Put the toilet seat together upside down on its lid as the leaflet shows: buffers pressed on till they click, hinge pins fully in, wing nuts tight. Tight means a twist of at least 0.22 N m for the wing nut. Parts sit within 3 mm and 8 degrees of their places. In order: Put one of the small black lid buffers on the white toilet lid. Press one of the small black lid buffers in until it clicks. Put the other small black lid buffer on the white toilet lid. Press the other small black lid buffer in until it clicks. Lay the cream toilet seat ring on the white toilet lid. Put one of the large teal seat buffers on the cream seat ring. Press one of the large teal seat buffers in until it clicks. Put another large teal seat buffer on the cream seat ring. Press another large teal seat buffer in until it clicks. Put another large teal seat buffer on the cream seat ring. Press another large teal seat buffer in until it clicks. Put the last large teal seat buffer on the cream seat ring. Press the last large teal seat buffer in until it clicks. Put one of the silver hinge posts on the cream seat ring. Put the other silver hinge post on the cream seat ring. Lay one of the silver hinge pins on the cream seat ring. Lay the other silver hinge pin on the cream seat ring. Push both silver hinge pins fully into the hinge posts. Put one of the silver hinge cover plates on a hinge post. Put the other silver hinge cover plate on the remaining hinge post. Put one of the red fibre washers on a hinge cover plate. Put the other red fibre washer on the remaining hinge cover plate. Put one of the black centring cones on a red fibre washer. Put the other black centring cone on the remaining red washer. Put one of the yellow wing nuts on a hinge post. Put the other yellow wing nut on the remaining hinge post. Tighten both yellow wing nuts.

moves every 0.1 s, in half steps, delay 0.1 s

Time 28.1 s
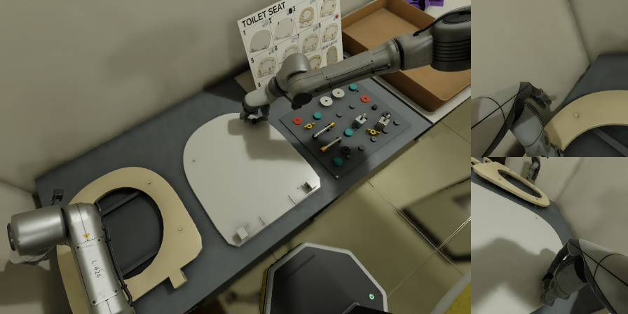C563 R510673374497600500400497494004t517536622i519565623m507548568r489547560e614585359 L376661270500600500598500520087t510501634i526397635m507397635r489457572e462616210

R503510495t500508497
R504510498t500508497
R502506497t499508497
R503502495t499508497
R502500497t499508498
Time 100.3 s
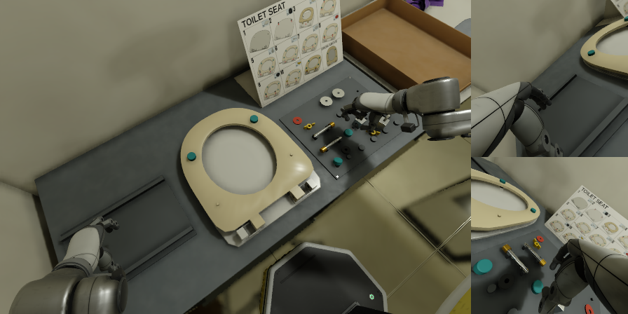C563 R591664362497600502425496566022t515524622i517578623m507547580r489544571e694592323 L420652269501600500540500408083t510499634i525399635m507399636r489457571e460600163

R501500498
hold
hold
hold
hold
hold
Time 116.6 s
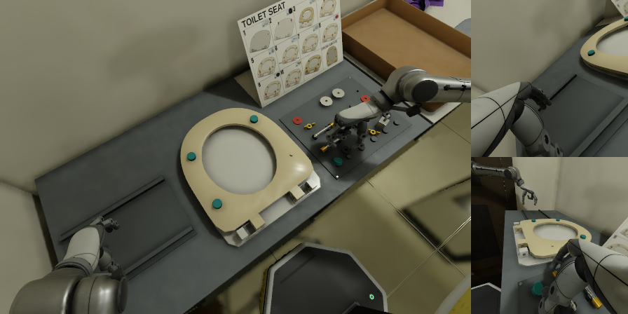C563 R577663341491588453401497513023t515524623i517577624m507547580r489544571e684599328 L420652269501600500540500408083t510499634i525399635m507399636r489457571e460600163

hold
hold
hold
hold
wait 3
R496518488498500496500
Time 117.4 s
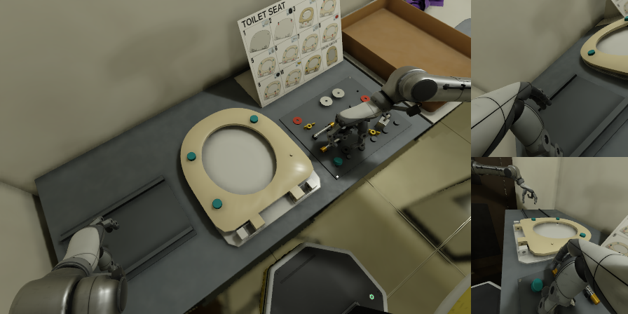C563 R577663341492588453401497512023t515524623i517577624m507547580r489544571e684599329 L420653269501600500540500408083t510499634i525399635m507399636r489457571e460600163

R494538477497498493500
R495544475497498493500
R497542476499500494500
R499532480
R502520487
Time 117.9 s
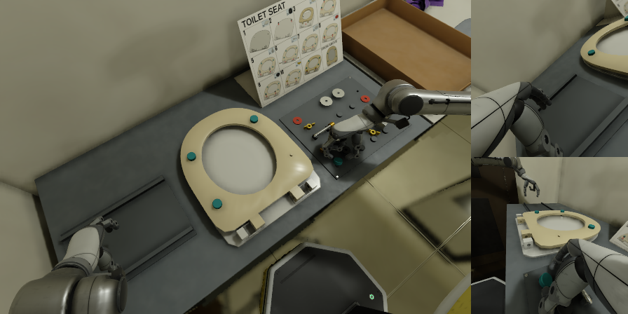C563 R576674335497587451401503511023t515524623i517577624m507547580r489544571e681604327 L420653269501600500540500408083t510499634i525399635m507399636r489457571e460600163

R502510494
hold
Rt500504500i500496500
Rt501505500i501494500
Rt501505500i501494500
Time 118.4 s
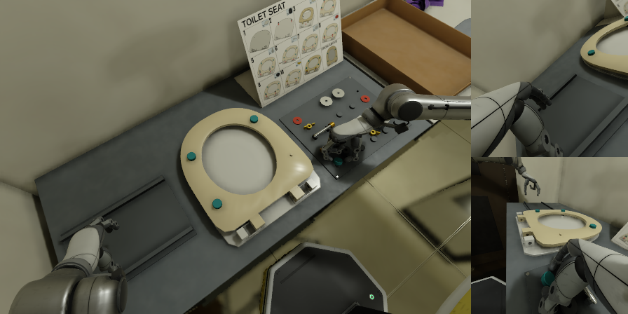C563 R576675335496588453401502512018t516527623i517574624m507547580r489543570e681605326 L420653269501600500540500408083t510499634i525399635m507399636r489457571e460600163

Rt501505500i501494500
Rt501505500i500494500
Rt500501499i500499499
Rt500504499i500496498m500500499r500501500
Rt500508497i501492496m500500496r500501498
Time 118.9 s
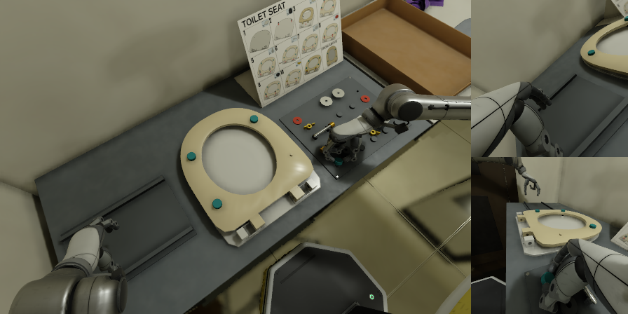C563 R576675335496588453401502512013t516530622i518570624m507547580r489543570e681605326 L420653269501600500540500408083t510499634i525399635m507399636r489457571e460600163

Rt501510497i502490496r500500497
Rt501510497m500500497r500500497
Rt500510498m500500497r500500497
Rt500510498m500500497r500501497
Rt501510498m500500497r500501497
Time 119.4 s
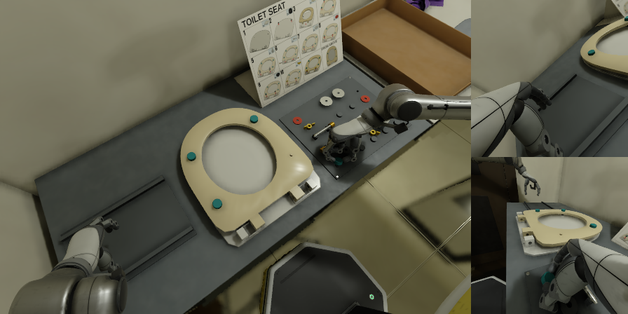C563 R576675335496588452401502512011t516531622i519568623m507547574r489544565e680605326 L420653269501600500540500408083t510499634i525399635m507399636r489457571e460600163

Rt501510498m500500497r500501497
Rt501510498m500500497r500501497
R501498498500500500500t501510498m500500497
Rt501510498m500501497r500501498
Rt501510497r500502499
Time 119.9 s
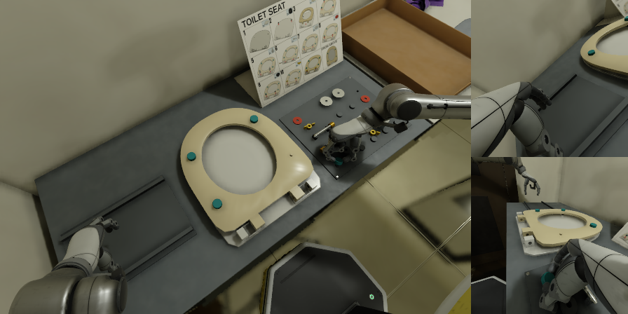C563 R576675335497588452401503512011t516531622i519568623m507547570r489545561e680605326 L420653269501600500540500408083t510499634i525399635m507399636r489457571e460600163

hold
R501498498
hold
hold
hold
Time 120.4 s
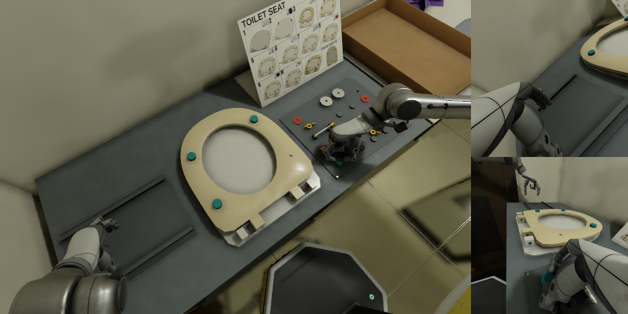C563 R576675335497588452401503512011t516531622i519568623m507548568r489547560e680605326 L420653269501600500540500408083t510499634i525399635m507399636r489457571e460600163

hold
R502502497t500505499i500496499
R502506497498498499500t500499500i500499500
R504508498i500501500
R505510496t500499500
R505510496i500501500
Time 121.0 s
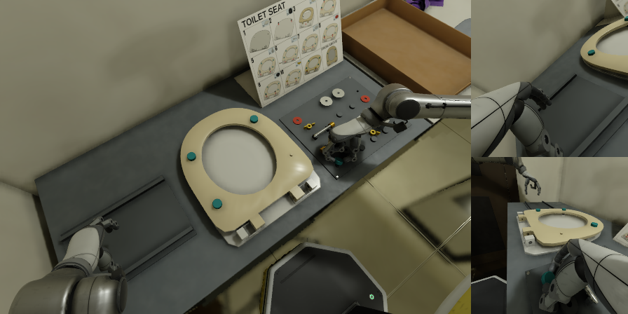C563 R576676335497587451401503511014t516529622i519570623m507548568r489547560e680605326 L420653269501600500540500408083t510499634i525399635m507399636r489457571e460600163

R504508498t500499500i500501500
Rt500498500i500502500
R501502498t500498500
Rt500501500i499499500m500499512r500497511
Rt501505500i500496500
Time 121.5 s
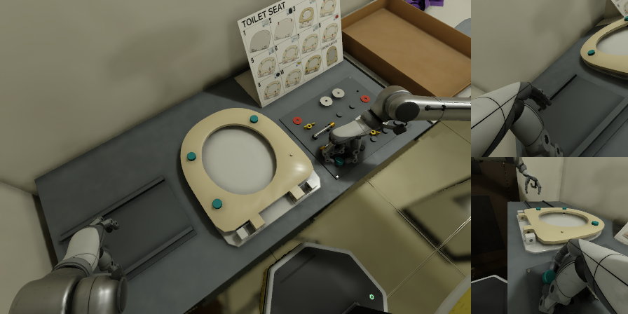C563 R577677334497587451401503511017t516527622i518572623m507548569r489546560e680606326 L420653269501600500540500408083t510499634i525399635m507399636r489457571e460600163

hold
Rt500501500i500499500
Rt500503499i501495498m500500499r500502502
Rt500507498i501492497m500500496r500502499
Rt500509498i501491497r500501498
Rt500510498i501491497m500500497r500501497
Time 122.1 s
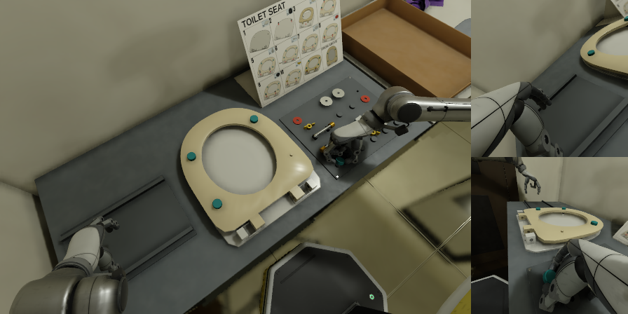C563 R577677334497588452401503512012t516530622i518569623m507547577r489542566e680606325 L420652269501600500540500408083t510499634i525399635m507399636r489457571e460600163

Rt501509498i502491497m500500497r500501498
Rt501509498m500500497r500501498
Rt500509498m500500497r500502499
R500496500t500509498i501490496m500500497r500502499
R500484500
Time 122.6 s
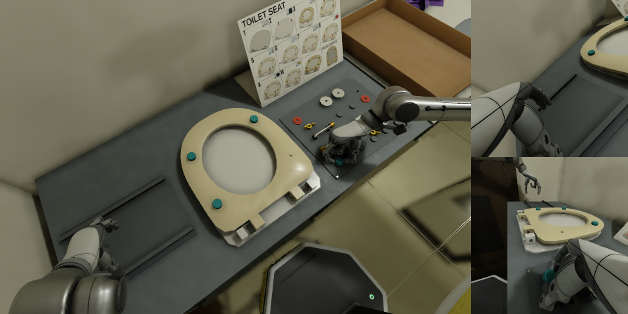C563 R577677334497587452401503511011t516531622i519569623m507547572r489544562e680606326 L420653269501600500540500408083t510499634i525399635m507399636r489457571e460600163

R497468501501500498500t500507498i501492497m500500497r500502499
R481446499508500498500t500504499i501495498m500500497
R460432499517500500500i501496499m500501498r500501500
R432438500528498502500t500505499i501495498m500501500
R412452501537500503500t500506499i501493498m500501500
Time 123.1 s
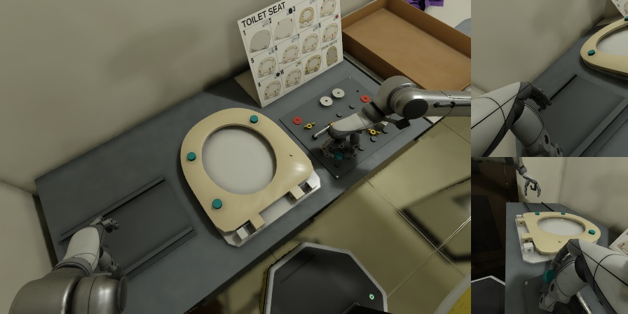C563 R570665335498592460401503511013t516530622i518570624m507548568r489546561e677605329 L420652269501600500540500408083t510499634i525399635m507399636r489457571e460600163

R401474503541500504500t500507498i501492497
R398496503544500503500t500508498m500500499r500500499
R402512501542500502500t500509498i501491496
R415520500538500502500t500509498
R450528499525500503500t501509498i502490496
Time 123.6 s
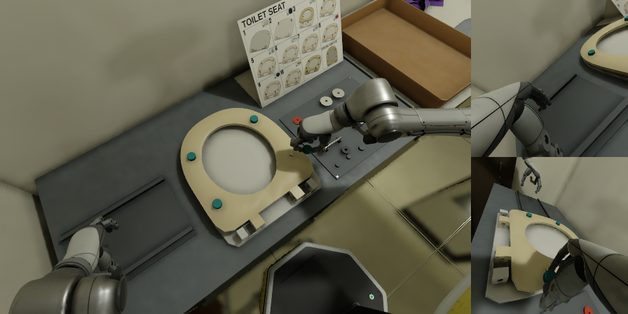C563 R543662338496600496401497511012t516530622i518569623m507548568r489546560e655620326 L420653269501600500540500408083t510499634i525399635m507399636r489457571e460600163

R482534498t501509498
R501524498t501509498
Rt500508498i501492497
R503500499502500501500t500505499i500495498
R501500498t500504500i500496499m500500501r500500501
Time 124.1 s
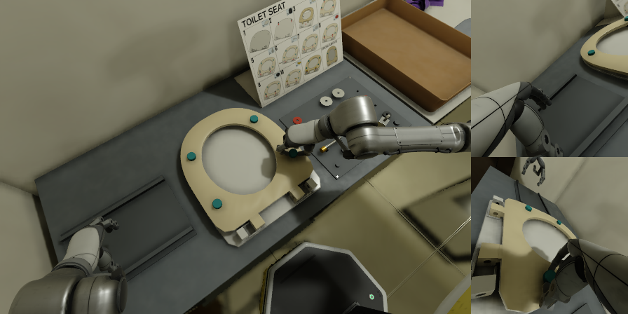C563 R539668338496600504401495510012t516530622i518569623m507548568r489546560e652623323 L420653269501600500540500408083t510499634i525399635m507399636r489457571e460600163

Rt500504499
Rt500504499m500500502r500499502
Rt500504499
hold
hold
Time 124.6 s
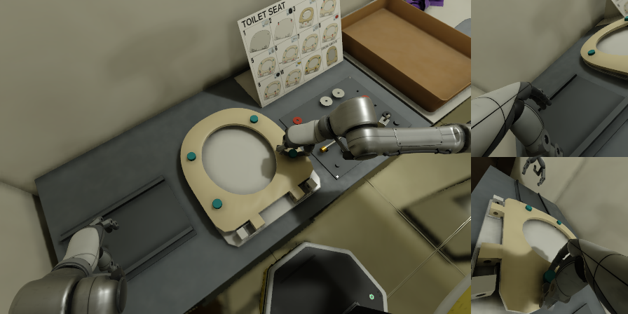C563 R538668338495600504401495510013t516530622i518570624m507548570r489545562e652623323 L420653269501600500540500408083t510499634i525399635m507399636r489457571e460600163

hold
R502502501499502502500
R502506501
R502508501
R503506499502500501500
R504504498
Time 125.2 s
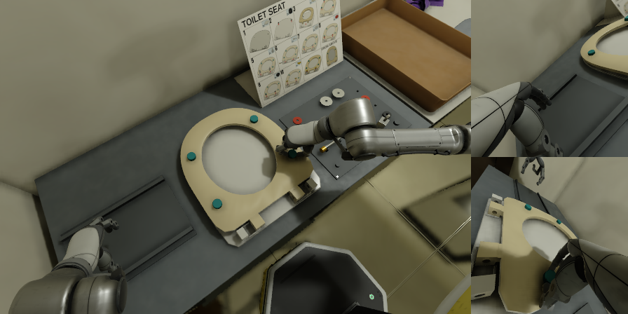C563 R538669338495600504401494511013t516530622i518570624m507548570r489545562e652624322 L420653269501600500540500408083t510499634i525399635m507399636r489457571e460600163

R502504497t500505499i501494497
R501502498t500506499i501493497m500500499r500501499
R500502500t500507499i501492497
R503502502t500508499i501492497m500500498r500501499
Rt500509498i502491496
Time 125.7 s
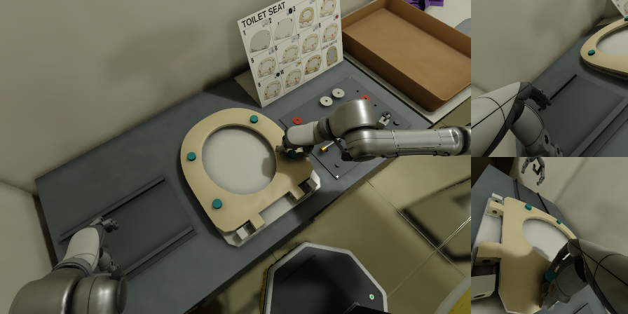C563 R538669338494600504401494511012t516531622i518569623m507548569r489546561e652624322 L420653269501600500540500408083t510499634i525399635m507399636r489457571e460600163

Rt500509498i502490496r500500499
R506502499t500509498
Rt500508498
R503502499t500506499i501492497
Rt500502500i500497499
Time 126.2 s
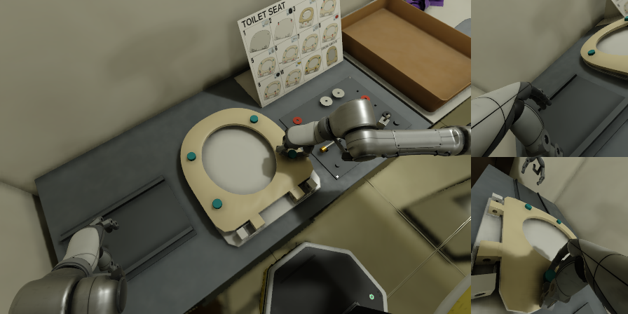C563 R538669338494600504401494511012t517531621i518569623m507548568r489546560e653624321 L420653269501600500540500408083t510499634i525399635m507399636r489457571e460600163

Rt500499500i500501500
hold
R503502499t500499500
Rt500499500i500501500
Rt500496501i500503500
Rt499494501i499505500
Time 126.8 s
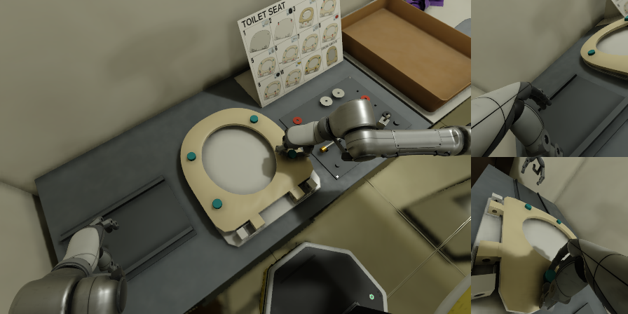C563 R538669338494600504401494511014t516530621i518571623m507548568r489546560e653624321 L420653269501600500540500408083t510499634i525399635m507399636r489457571e460600163

R503502499t499494501i499505500
Rt499494501i500502500
Rt499495501
Rt499495501i500499500
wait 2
R503482499495500494500t499496502
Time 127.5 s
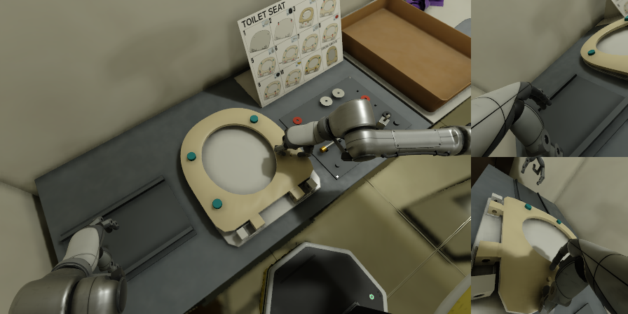C563 R538669338494600504401494511021t516525621i518575623m507548568r489546560e652624322 L420653269501600500540500408083t510499634i525399635m507399636r489457571e460600163

R499464502491500489500
R478470507t500501500i500501500m500499504r500499504
R463490508497500498500t501503499m500499506r500497507
R473504504m500500506r500497507
R493512500t500502500m500500507r500499506
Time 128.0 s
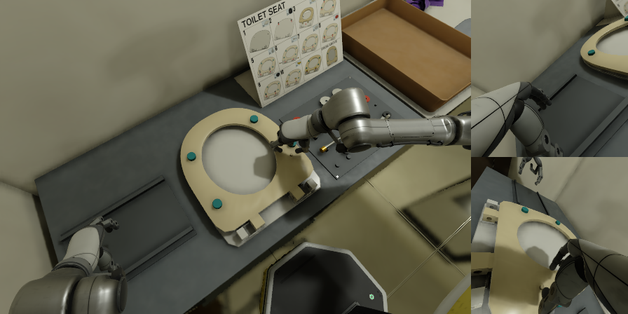C563 R533665340500600499401500511022t515524622i517576623m507547573r489544566e644622328 L420653269501600500540500408083t510499634i525399635m507399636r489457571e460600163

R503516499m500500506
R504516501r500500503
R503514499
R503514499m500500501
hold
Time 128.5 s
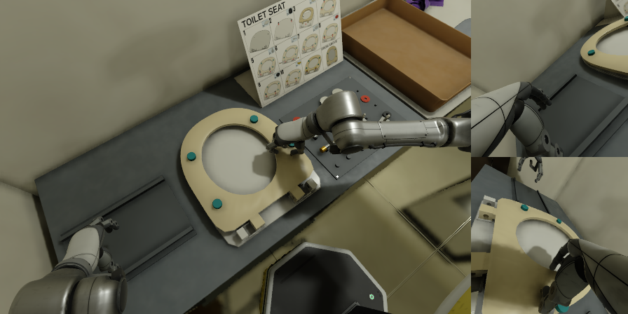C563 R532668340500600500401500512021t516525621i517576623m507547579r489543571e644623326 L420652268501600500540500408083t510499634i525399635m507399636r489457571e460600163

Rt500500502
Rt500500503
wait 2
R503514499t500500503
R503518499t500500504
hold
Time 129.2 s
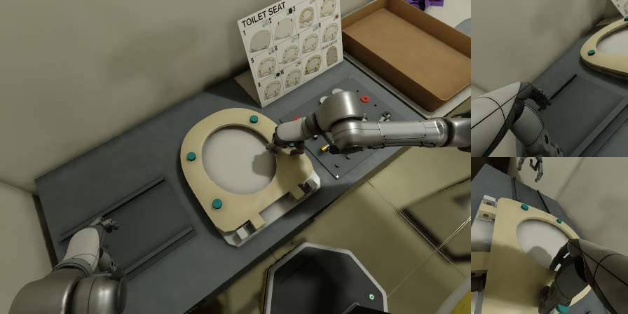C563 R532668340500600499401500511021t516524621i517576623m507547580r489543571e644623327 L420652268501600500540500408083t510499634i525399635m507399636r489457571e460600163

hold
Rt500500504
R504518498
Rt500500505
hold
R504516498
R504498501502504501500t500500504
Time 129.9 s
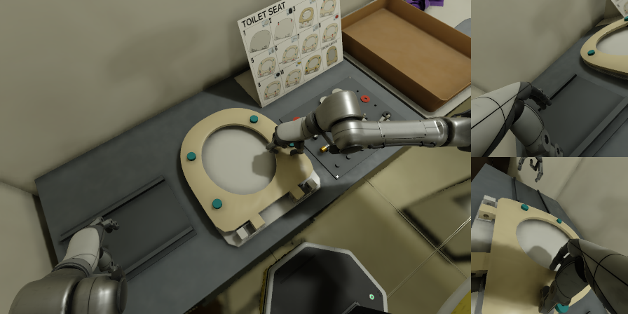C563 R532668340501600499401501511020t515525622i517576623m507547580r489543571e644623327 L420653268501600500540500408083t510499634i525399635m507399636r489457571e460600163

R509478504502512501500
R518468517501534503500
R526466525501558503500t501502498i500498500
R530470528502570501500t500499497i499501500
R530476530502568501500t500498497
